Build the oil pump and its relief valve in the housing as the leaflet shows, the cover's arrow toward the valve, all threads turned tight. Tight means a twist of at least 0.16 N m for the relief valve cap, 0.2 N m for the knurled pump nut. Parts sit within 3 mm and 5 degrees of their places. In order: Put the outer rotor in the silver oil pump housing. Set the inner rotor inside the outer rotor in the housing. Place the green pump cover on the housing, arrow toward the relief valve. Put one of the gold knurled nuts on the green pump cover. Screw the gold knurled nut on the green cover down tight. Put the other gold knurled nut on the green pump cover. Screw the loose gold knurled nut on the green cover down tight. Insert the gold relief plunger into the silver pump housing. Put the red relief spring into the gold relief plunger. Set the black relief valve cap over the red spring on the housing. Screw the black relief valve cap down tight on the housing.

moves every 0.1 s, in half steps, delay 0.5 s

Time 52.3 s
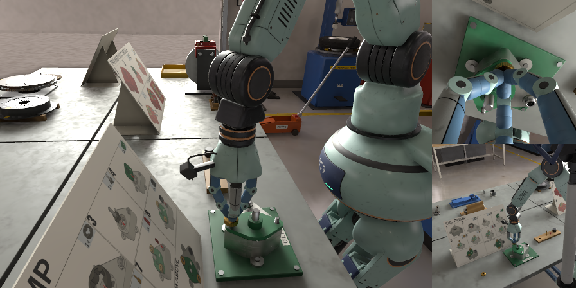C527 R506588360500600500480500598000t500493646i506503647m494503647e546456393

R500500500500388500500t500504498
R500500500500388500500t500504498i495497497m505497497
R500500500499390498500t500504498
R500500500500388500500
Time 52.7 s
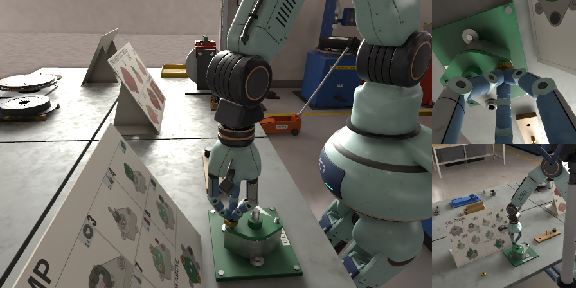C527 R506588360501600500413500549000t500492647i506503647m494503647e546456392

R500500500500386500500
R502500499500386500500
R500502500500388500500
R500502500500386500500
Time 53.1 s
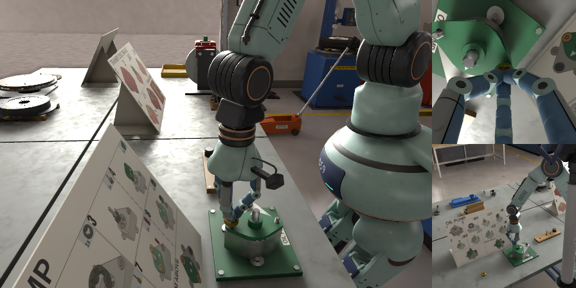C527 R506588360501600500406501467000t500492647i506503647m494503647e546456393

R500500500500386500500
R500500500500386500500m505497497
R500500500500388500500
R500500500500386500500
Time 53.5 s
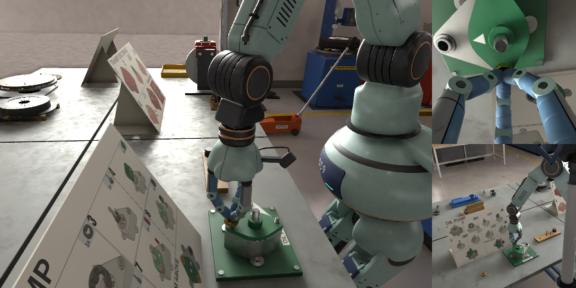C527 R506588360500600500464500407000t500492647i506503647m494503647e546456393

R500500500500386500500
R500500500500388500500i495498497
R500500500500388500500t500503498
R500500500500388500500
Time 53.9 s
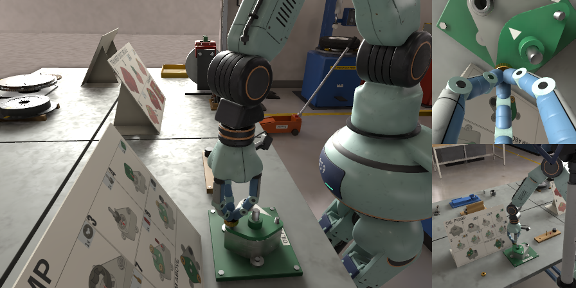C527 R506588360501600500547499412000t500492647i506503647m494503647e546456393

R500500500500388500500
R500502500498396501500t500504498
R500508500498436501500
R500512500500486500500
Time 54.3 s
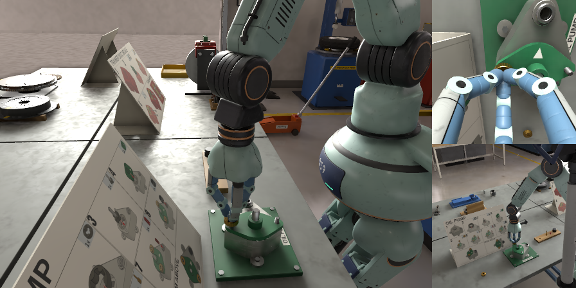C527 R506588360501600500598499479000t500492647i507503647m494503647e545456393

R500512500500544500500
R500512500500592500500t500507497i491495495m508495495
R500512500502612499500t500510495i487493493m512493493
R500512500502614499500
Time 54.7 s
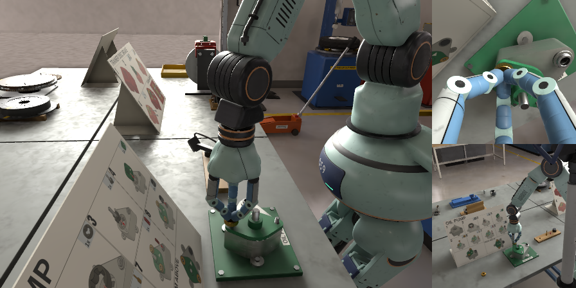C527 R506588360501600500589500545000t500491647i506503647m494503647e545456393

R500512500500614500500
R500512500500616500500
R500512500502614499500i487494493m512493493
R500512500502616499500
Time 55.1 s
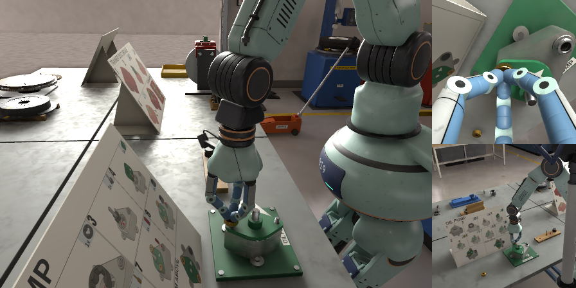C527 R506589360500600500600500505000t500492646i506503646m494503646e545456392

R501512502500616500500
R501512502500614500500
R501512502500616500500
R501512502502614499500
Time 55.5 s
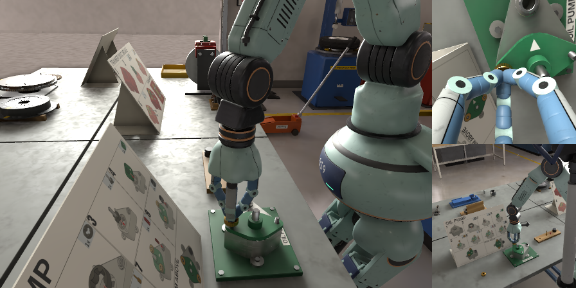C527 R506589359500600500561500421000t500492646i506502646m494503646e545456392

R501512502502616499500
R501512502500616500500
R501512502500618500500
R501512502499614498500
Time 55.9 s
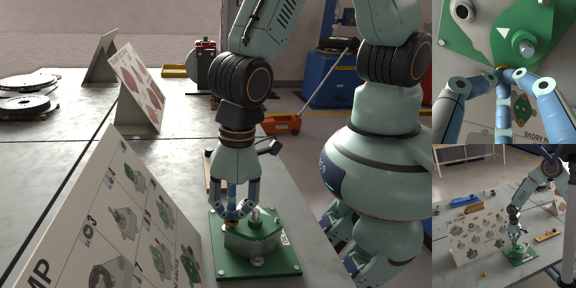C527 R506589359500600500480500402000t500492646i506502646m494503646e545456392

R501512502499614498500
R501512502502618499500
R501512502502616499500
R503512500500614500500
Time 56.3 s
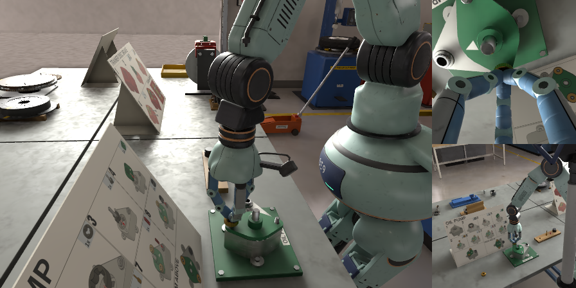C527 R506589360500600500418500443000t500492646i506502646m494503646e545456392

R503512500500614500500
R500512500502614499500
R500512500502616499500
R503512500500616500500
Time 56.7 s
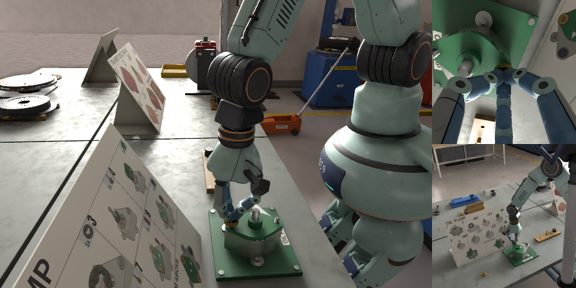C527 R506589360500600500406500535000t500492646i506502646m494503646e545456392

R503512500500616500500
R500512500500608500500
R500512500500568500500
hold
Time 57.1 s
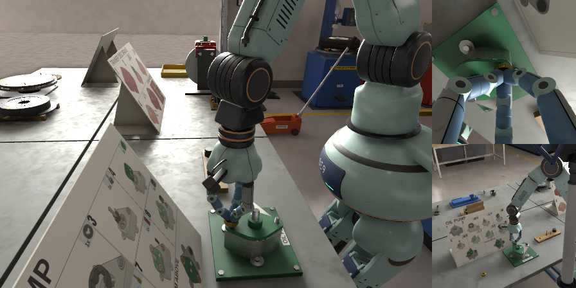C527 R506589360500600500464500593000t500492646i506502646m494503646e545456392

R500512500500506497500
hold
R500512500500502500500
hold
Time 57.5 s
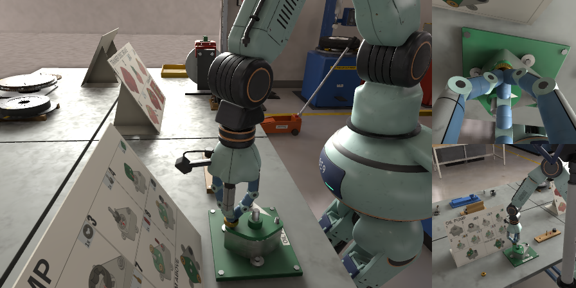C527 R506589360500600500532500595000t500492646i506502646m494503646e545456392

hold
R500506500
R500500500502494499500
R502500499500454500500
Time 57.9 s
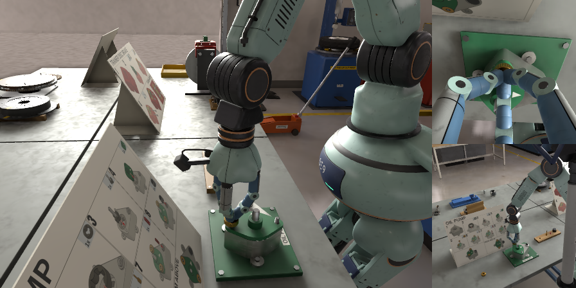C527 R506589360501600500536500593000t500492646i506502646m494503646e545457392

R502500499500412500500
R501500502500394500500
R500500500499388498500
R500500500499388498500
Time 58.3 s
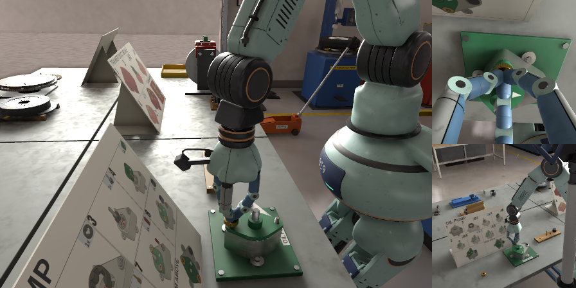C527 R506589360501600500534499594000t500492646i506502647m494503647e545456392

R500500500500386500500
R500500500500388500500t500507497i490495495m509495495
R500500500500386500500t500504498i494497497m505497497
R500502500500386500500t500504498i495497497
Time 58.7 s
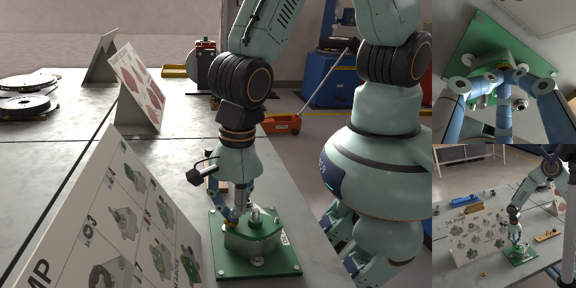C527 R506589360501600500461500592000t500492646i506503647m494503647e545456392

R500500500500388500500t500504498m505497497
R500500500500390500500
R500502500500386500500
R500502500500386500500t500504498
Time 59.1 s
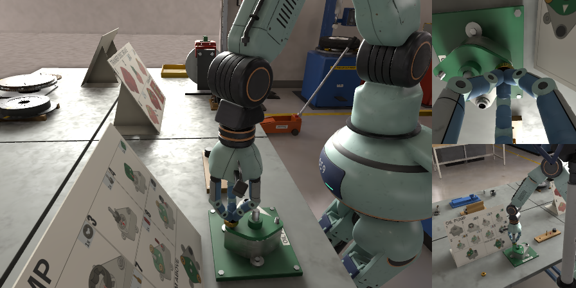C527 R506589360500600500404500529000t500492647i506503647m494503647e545456392

R500500500502388499500
R500500500502390499500
R500500500499388498500m505497497
R500500500499388498500
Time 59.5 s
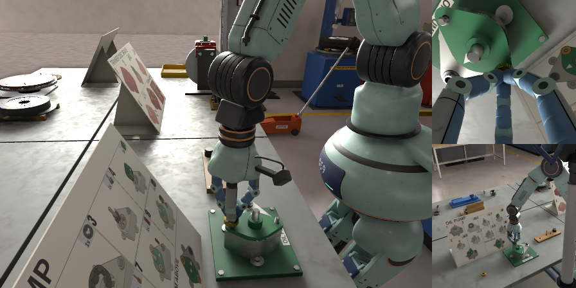C527 R506589360500600500415500447000t500492647i506503647m494503647e546456392

R500500500500388500500
R500502500500390500500i495498497
R500500500500388500500
R500500500500388500500
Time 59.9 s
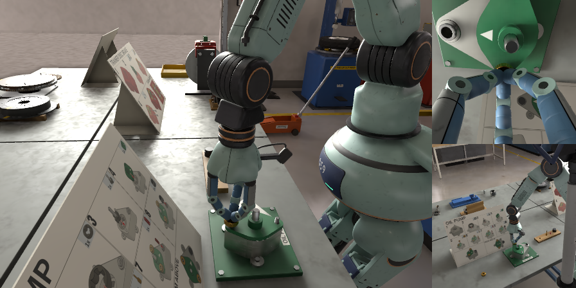C527 R506589360501600500485500401000t500492647i506503647m494503647e545456392

R500500500500388500500
R500500500500386500500
R500500500498388501500
R500500500498386501500
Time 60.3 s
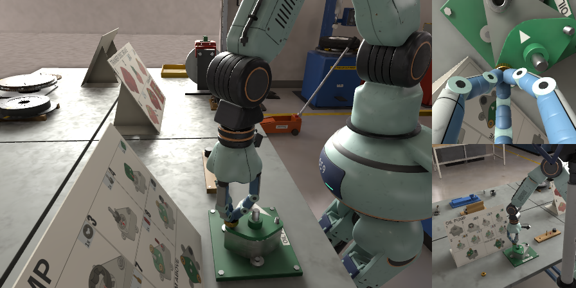C527 R506589360501600500557499418000t500492647i506503647m494503647e545456392

R501502502500396500500
R502508499500434500500
R500512500500486500500
R500514500500544500500t500506497i491495495m508495495
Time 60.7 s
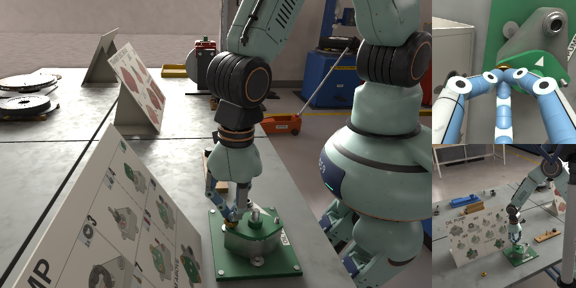C527 R506589360501600500599499490000t500492647i507503647m494503647e545456392

R500514500502592499500t500509495i487493493m512493493
R500514500502612499500
R500512500500614500500
R500512500500614500500t500509496m512493493
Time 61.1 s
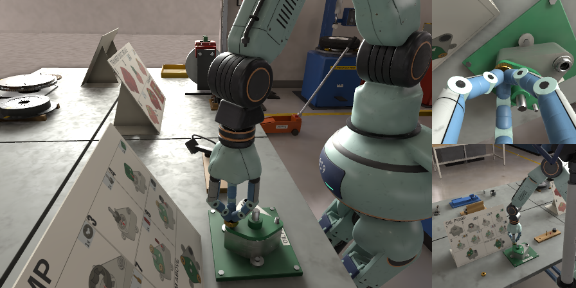C527 R506589360500600500588500547000t500492646i506503647m494503647e545456392

R500512500500616500500i487494493
R500512500500618500500
R500514500500616500500
R500514500502614499500
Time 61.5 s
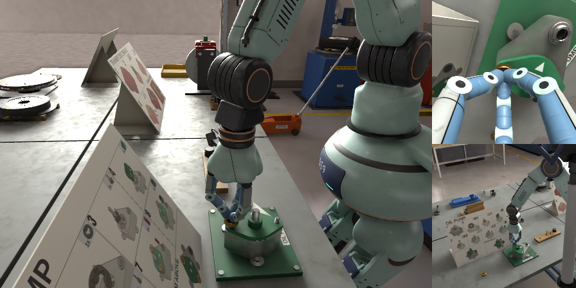C527 R506589360500600500597500474000t500492646i506502646m494503646e545456392

R500514500500618497500
R501514502500618500500
R501514502500616500500
R501514502500614500500
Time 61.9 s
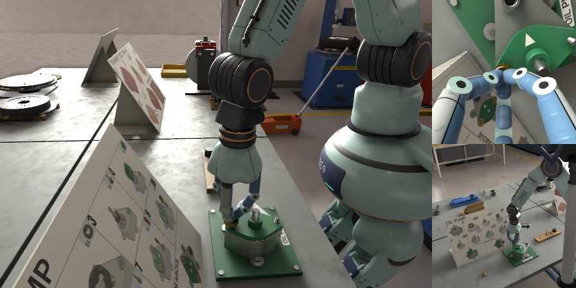C527 R506589360500600500553500415000t500493646i506502646m494503646e545456392

R501514502502616499500
R501514502502616499500
R501514502500614500500
R501514502500614500500
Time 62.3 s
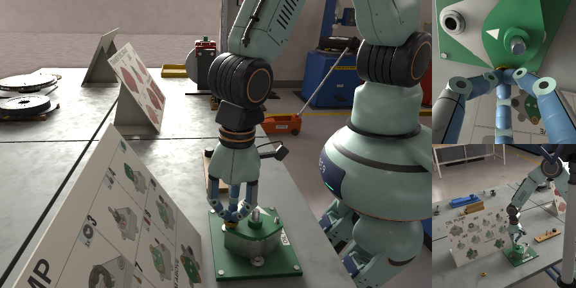C527 R506589359500600500470500405000t500493646i506502646m494503646e545456392

R501514502500616500500
R501514502500616500500
R501514502499616498500
R501514502500614497500
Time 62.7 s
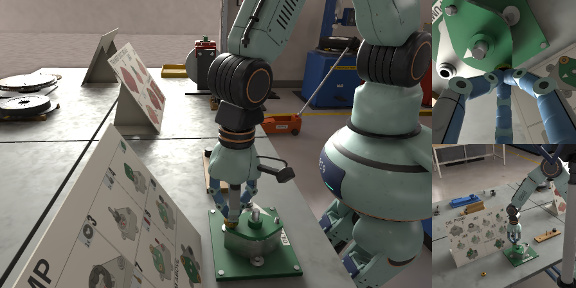C527 R506589359500600500404500471000t500493646i506502646m494503646e545456392

R501514502502616499500
R503514500502614499500
R503514500500616500500
R501514502502616499500
